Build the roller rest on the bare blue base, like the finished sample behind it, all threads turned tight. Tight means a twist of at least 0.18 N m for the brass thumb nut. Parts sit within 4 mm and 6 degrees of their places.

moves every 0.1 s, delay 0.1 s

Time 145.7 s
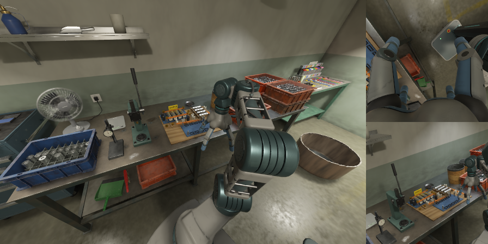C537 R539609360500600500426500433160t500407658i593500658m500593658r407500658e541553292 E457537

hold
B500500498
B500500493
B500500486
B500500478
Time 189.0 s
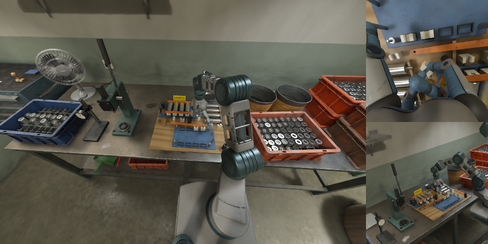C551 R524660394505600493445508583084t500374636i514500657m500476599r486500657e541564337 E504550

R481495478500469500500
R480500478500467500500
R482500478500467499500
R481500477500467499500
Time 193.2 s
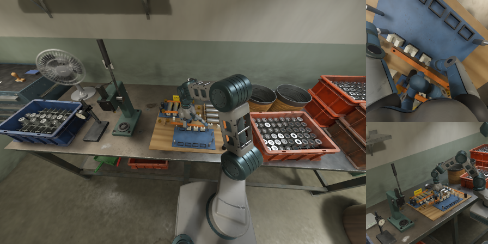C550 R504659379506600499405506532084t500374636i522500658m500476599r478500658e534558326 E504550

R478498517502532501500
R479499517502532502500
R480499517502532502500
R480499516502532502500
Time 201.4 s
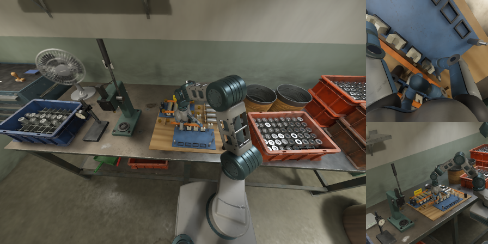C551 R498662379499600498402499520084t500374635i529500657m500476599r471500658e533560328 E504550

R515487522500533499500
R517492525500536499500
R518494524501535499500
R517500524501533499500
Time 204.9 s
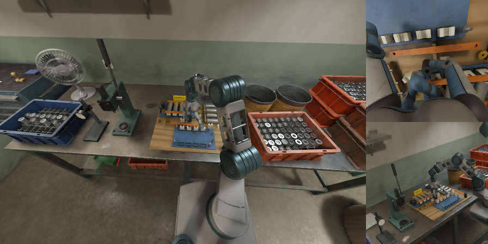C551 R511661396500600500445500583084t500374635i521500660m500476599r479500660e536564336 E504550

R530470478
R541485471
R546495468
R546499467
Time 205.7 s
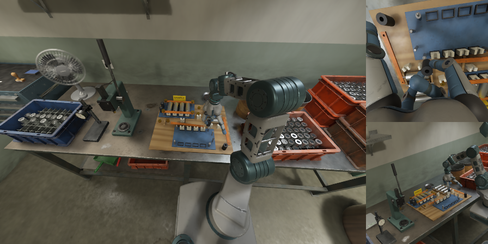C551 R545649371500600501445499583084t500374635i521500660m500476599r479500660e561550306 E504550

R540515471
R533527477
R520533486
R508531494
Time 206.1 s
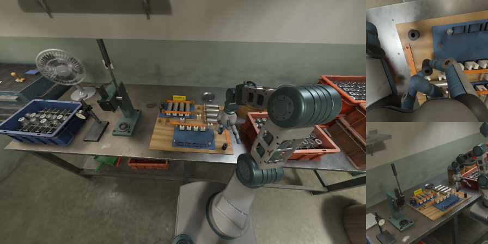C551 R561657360500600500445500583084t500374635i521500660m500476599r479500660e567549302 E504550

R502520498
R501508500
R500502500
hold
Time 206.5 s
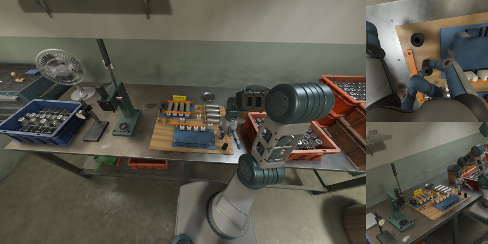C551 R562664359500600500445500583084t500374635i521500660m500476599r479500660e567550306 E504550

hold
R500500500
hold
hold
R500500500499500501500
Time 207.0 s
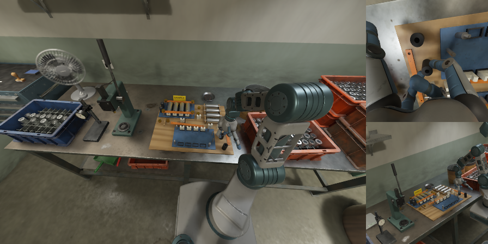C551 R562664359500600500445500583084t500374635i521500660m500476599r479500660e567550306 E504550

R500501501498501502500
R500503501
R500504500
R500504499
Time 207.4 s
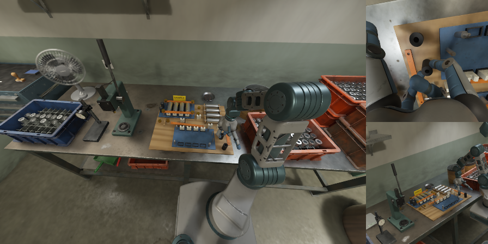C551 R562666359498600498446501584084t500374635i521500660m500476599r479500660e567551308 E504550

R500504499
R500503500
hold
hold
Ri507500500r493500500
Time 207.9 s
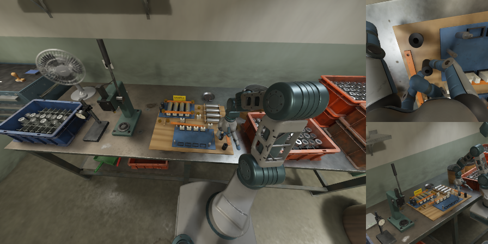C551 R562667359498600498446501584084t500374635i521500660m500476599r479500660e567551308 E504550

Ri509500500r491500500
Ri508500499r492500499
Ri506500500r494500500
Ri501500499r499500499
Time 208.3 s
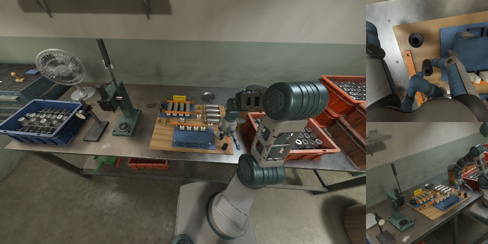C551 R562667359498600498446501584084t500374635i528500660m500476599r472500659e567551308 E504550

hold
Ri499500498r501500499
hold
Rr500500499
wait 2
R499487501
R495475503500502500500
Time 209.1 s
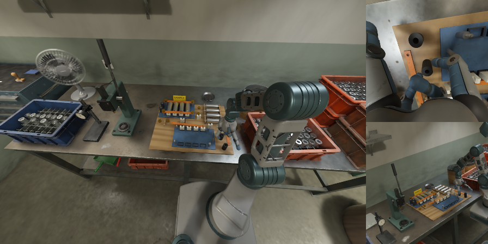C551 R562666359498600498446501584084t500374635i528500658m500476599r472500658e567551307 E504550

R481473510500506500500
R466479519500509500500
R455488526500511499500
R451496528500513499500
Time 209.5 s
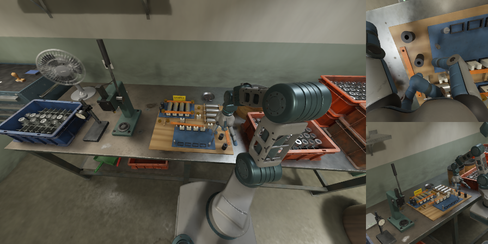C551 R554657363498600499452500588084t500374635i528500658m500476599r472500658e563550306 E504550

R450500528500514500500
R449500528501515500500
R450500528501515500500e471511526
R450500528501515500500e470512526
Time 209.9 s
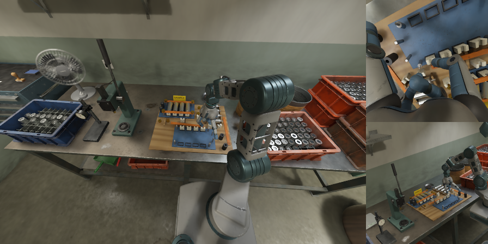C551 R533656375499600499471501596084t500374635i528500658m500476599r472500658e551552317 E504550

R450500528501515500500e468513526
R449500528501515500500
R450501528501513500500
R453503527501511500500
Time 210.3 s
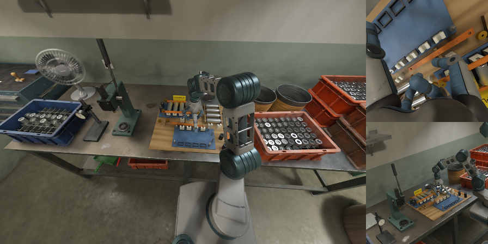C551 R509655389500600499496501600084t500374635i528500658m500476599r472500658e534560331 E504550

R464512521501509500500
R476520513501506500500
R490516507501503500500
R498508502
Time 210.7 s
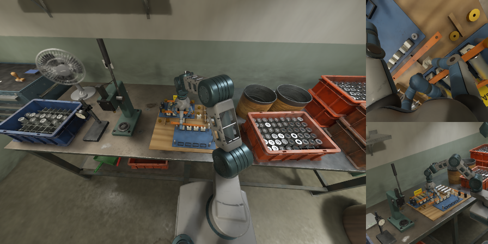C551 R495661397500600499508501600084t500374635i528500658m500476599r472500658e524566338 E504550

hold
R501501500
R500501500
hold
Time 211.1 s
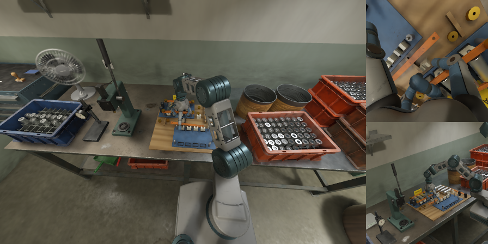C551 R495662397500600500508500600084t500374635i528500658m500476599r472500658e524566339 E504550

hold
hold
Ri502500500r498500500
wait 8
R504508499
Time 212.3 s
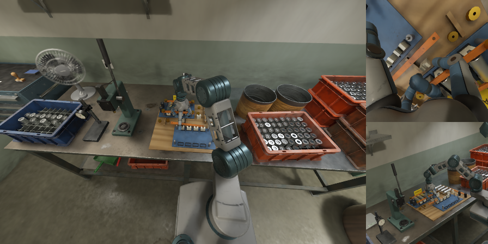C551 R495662397500600500508500600084t500374635i530500658m500476599r470500658e524566339 E504550

R507516499500501500500
R506517500
R502513500
R500508499
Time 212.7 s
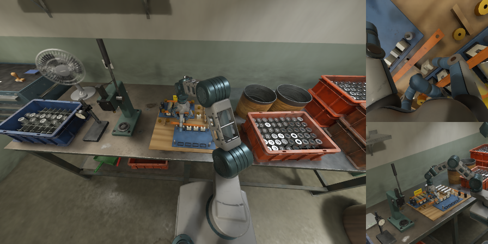C551 R497668397500600500509500600084t500374635i530500658m500476599r470500658e524567340 E504550

hold
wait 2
Ri492500501r508500501
Ri491500500r509500500
Ri490500499r510500499
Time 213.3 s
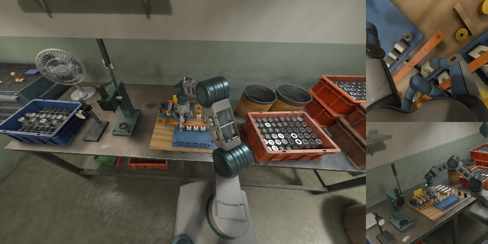C551 R497670397500600500509500600084t500374635i529500658m500476599r471500658e524568340 E504550

Ri488500497r512500497
Ri487500497r513500497
hold
Ri486500495r514500495
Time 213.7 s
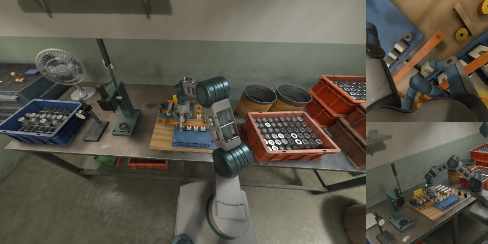C551 R497669397500600500509500600084t500374635i522500659m500476599r478500659e524568340 E504550

hold
hold
R500486500
R501472498
R504465484
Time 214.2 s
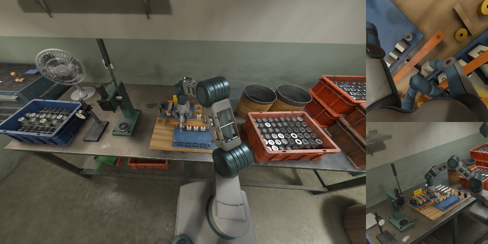C551 R497667396500600500509500600084t500374635i522500659m500476599r478500659e525567339 E504550

R507468466
R509480451
R510493442
R512500438
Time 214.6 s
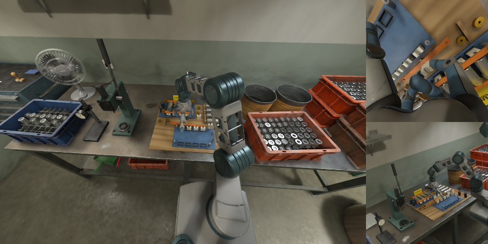C551 R499655384500600501509499600084t500374635i522500659m500476599r478500659e530557327 E504550

R512501437
R512502438
R510505442e525491467
R507516459
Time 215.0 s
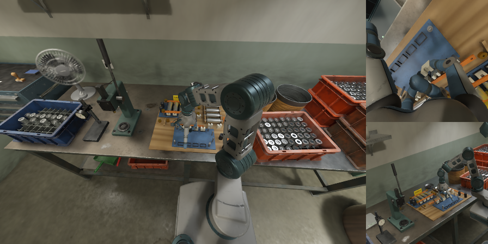C551 R505656355500600501509499600084t500374635i522500659m500476599r478500659e542549306 E504550

R505524478
R501520492
R500510497
hold
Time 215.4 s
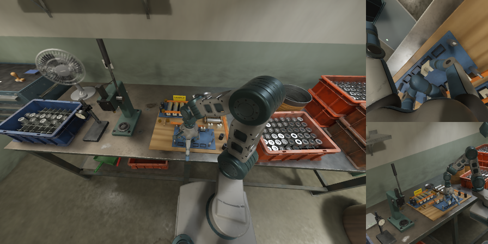C551 R507663346500600500509500600084t500374635i522500659m500476599r478500659e542549306 E504550

R500501500
hold
hold
hold
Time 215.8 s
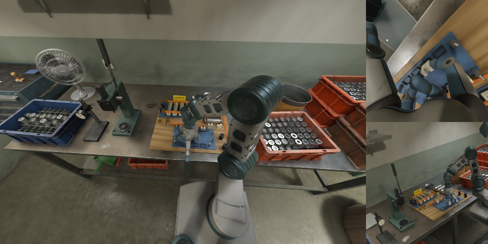C551 R506664346500600500509500600084t500374635i522500659m500476599r478500659e541549307 E504550

R500502500500499501500
R500504500
R500505500
R500506500
R500505500
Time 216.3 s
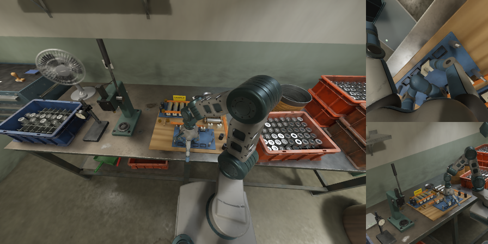C551 R506665346499600500508500600084t500374635i522500659m500476599r478500659e541549308 E504550

R500503500
hold
hold
hold
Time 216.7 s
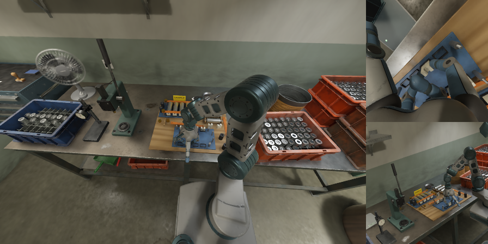C551 R506667346499600500508500600084t500374635i522500659m500476599r478500659e540550308 E504550

Ri510500500r490500500
Ri508500499r492500499
Ri508500499r492500499
Ri506500499r494500499
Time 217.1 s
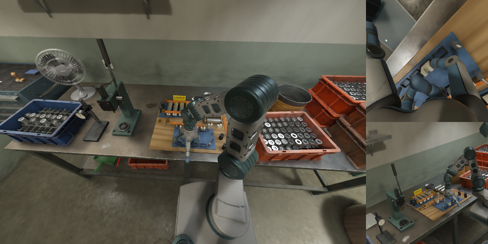C551 R506667346499600500508500600084t500374635i529500659m500476599r471500659e540550308 E504550

Ri502500499r498500499
hold
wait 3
R501488503501503500500
R504478510500508500500
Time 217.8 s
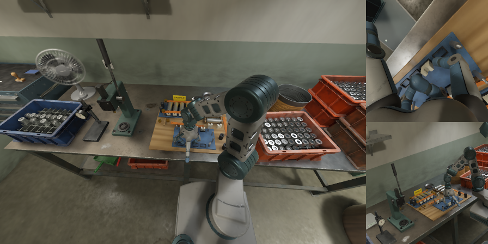C551 R506666346499600500508500600084t500374635i531500658m500476599r469500658e541549307 E504550

R510479527500516500500
R516488544500524500500
R518495551500530500500
R518498550500532500500
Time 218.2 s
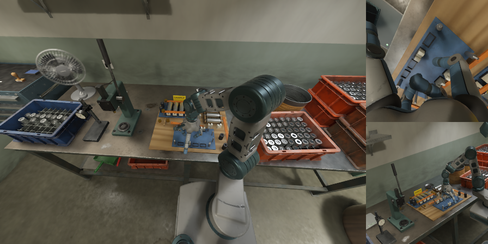C551 R511659360499600500535500594084t500374635i531500658m500476599r469500658e542550312 E504550

R517499548500533500500
R517499547500533499500
R517499546500533499500
R517499547501532500500
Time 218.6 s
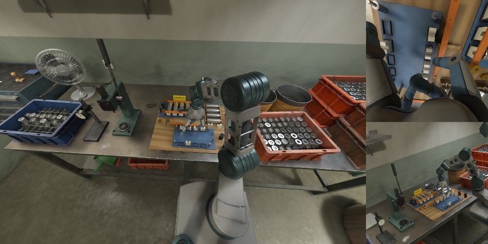C551 R518658380500600499575500566084t500374635i531500658m500476599r469500658e540555325 E504550

R518499550501532500500
R518500551501530500500
R515506544501524499500
R511511532501516499500
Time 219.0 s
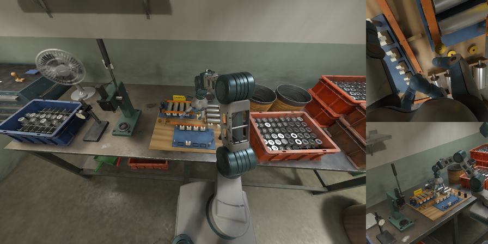C551 R526658401500600499597500526084t500374635i531500658m500476599r469500658e539563339 E504550

R506510517501508500500
R501506505
R499502500
R499501499
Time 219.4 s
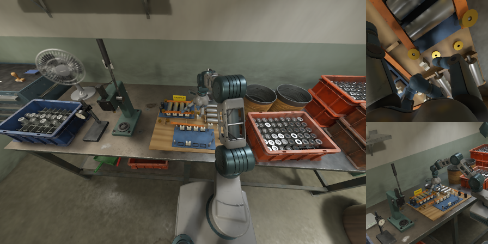C551 R528662407500600499599500515084t500374635i531500658m500476599r469500658e539567343 E504550

hold
hold
hold
R500508496
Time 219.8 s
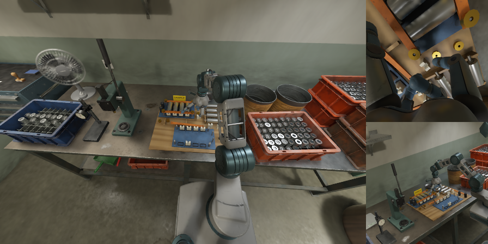C551 R528662407500600500599500515084t500374635i531500658m500476599r469500658e539566343 E504550

R500516493
R500517495
R500513498
R501508499
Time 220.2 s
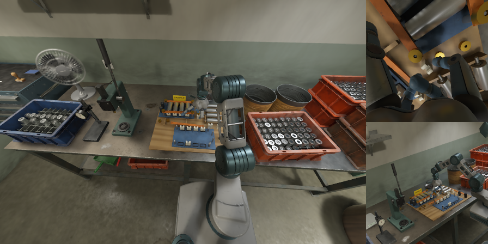C551 R528668405500600500599500515084t500374635i531500658m500476599r469500658e539567343 E504550

hold
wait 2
Ri492500501r508500501
Ri490500500r510500500
Ri490500499r510500499
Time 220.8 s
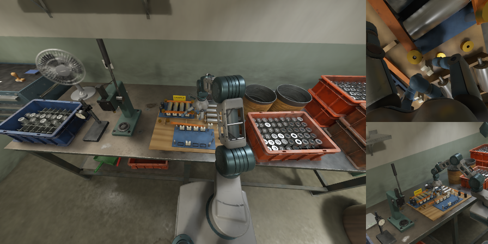C551 R528669405500600500599500515084t500374635i528500658m500476599r472500658e539567344 E504550

Ri487500497r513500497
Ri487500496r513500496
Ri487500496r513500496
Ri487500496r513500496
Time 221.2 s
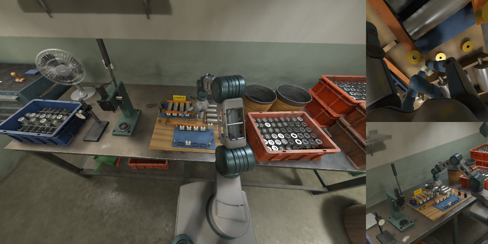C551 R528669405500600500599500515084t500374635i515500656m500476599r485500656e539567344 E504550

Ri487500495r513500495
Ri487500494r513500494
Ri487500493
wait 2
R500487500
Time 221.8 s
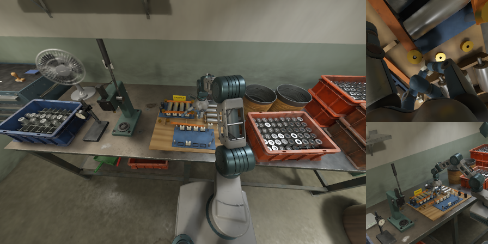C551 R528669405500600500599500515084t500374635i514500657m500476599r486500657e539567344 E504550

R500474497500501500500
R500466483500502500500
R501468467500504500500
R502479453500505500500e510473459
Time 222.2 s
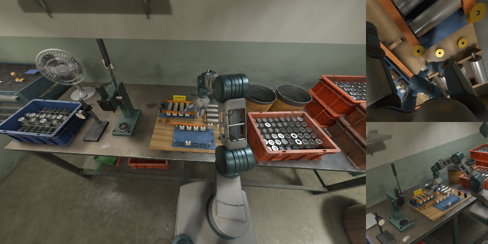C551 R528658400500600500599500513084t500374635i514500657m500476599r486500657e540559334 E504550

R502492445500506500500e512477457
R503499441499507500500
R502500440499507500500
R502500440499507500500
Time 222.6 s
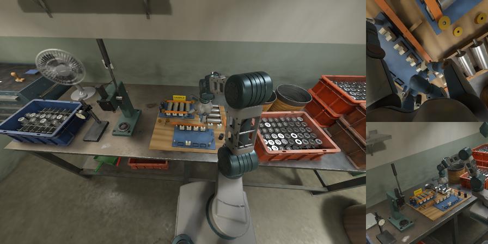C551 R529655377500600501600500504084t500374635i514500657m500476599r486500657e545550315 E504550

R502501441499507500500
R502503442499506500500
R502508445499505500500e516498461
R501517460498504500500e516500483
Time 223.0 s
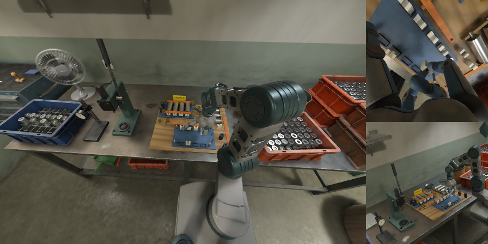C551 R530655356500600502600500496084t500374635i514500657m500476599r486500657e549548299 E504550

R501523478e512500506
R500518491499501501500e507500512
R500509496e504500508
Re503500505
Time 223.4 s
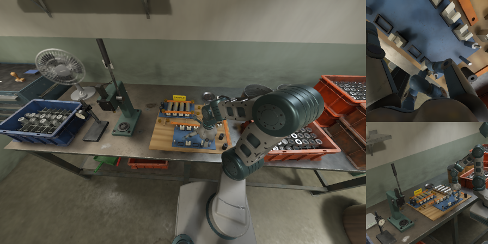C551 R530663344500600501600500492084t500374635i514500657m500476599r486500657e554548297 E504550

R500501501
hold
hold
hold
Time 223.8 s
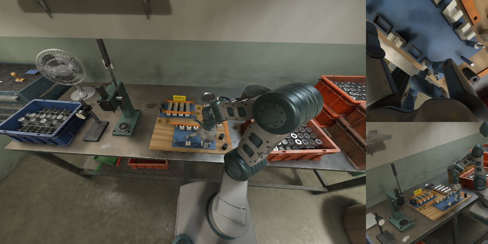C551 R530664344500600501600500492084t500374635i514500657m500476599r486500657e555548298 E504550

R500502500499500500500e503502504
R500504500e503502507
R500505501e501501507
R500505501e499501506
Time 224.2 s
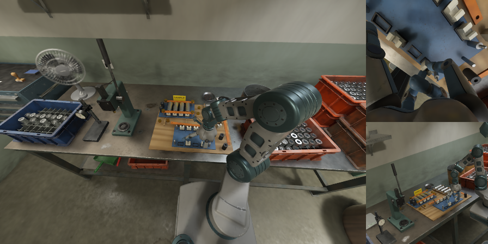C551 R530665344500600500600500492084t500374635i514500657m500476599r486500657e555548300 E504550

R500505500e500501505
R500503500e501501503
Re501501501
hold
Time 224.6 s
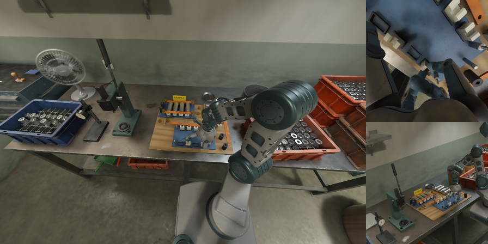C551 R530666344500600500600500492084t500374635i514500657m500476599r486500657e555548302 E504550

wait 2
Ri508500500r492500500
hold
Ri519500506r481500506
Ri519500506r481500506
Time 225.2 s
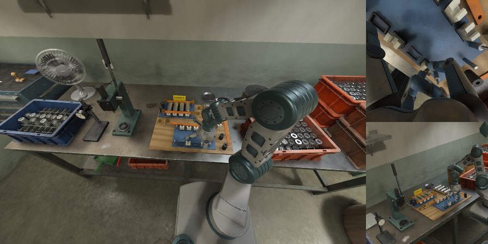C551 R530666344500600500600500492084t500374635i520500657m500476599r481500657e555549302 E504550

Ri520500505r480500505
Ri520500503r480500503
Ri520500502r479500502
Ri521500501r479500501
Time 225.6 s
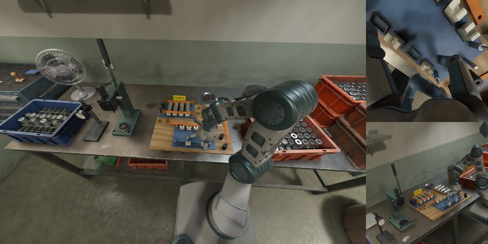C551 R530666344500600500600500492084t500374635i543500663m500476599r458500663e555549302 E504550

Ri519500500r481500500
Ri517500498r483500498
Ri515500497r485500497
Ri514500497r486500497
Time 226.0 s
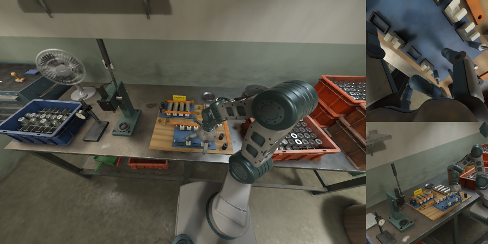C551 R530666344500600500600500492084t500374635i564500663m500476599r436500663e555549302 E504550

R501498501i515500496r486500496
R502487505500495500500i515500496r485500496
R505477511500488500500
R512480524500478500500i506500498e510502503
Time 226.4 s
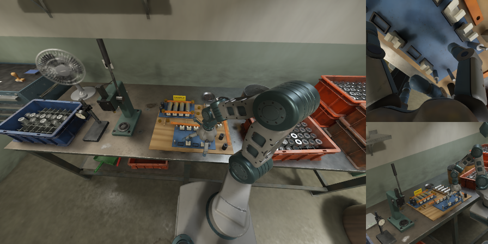C551 R531664345500600500600500494084t500374635i579500660m500476599r421500660e557548300 E504550

R518490537500470500500e504505518
R521497541499466500500
R518499539500464500500
R517499536501464500500
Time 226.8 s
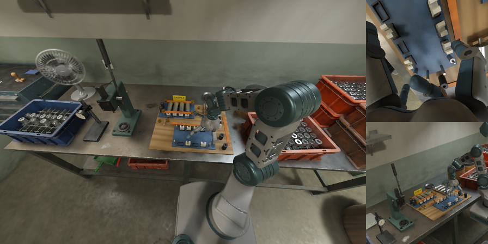C551 R538658360499600499592501540084t500374635i585500658m500476599r415500658e559551308 E504550

R518499535501464500500
R517500535501464500500
R517500536501465500500
R518499538501465500500
